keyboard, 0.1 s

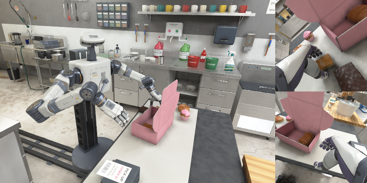R -76 475 753, 20 90 39, 89 0 -45, 58, tips 15 10 124, 21 83 125, 4 83 125, -12 84 122, -27 86 109. L 158 595 1077, -1 99 -10, -82 5 57, 72, tips 15 -5 125, 21 -91 126, 4 -92 126, -12 -92 122, -27 -91 109. Camera 1484, 1 39 92, 100 -3 0

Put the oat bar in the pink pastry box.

R> x1 L> z3
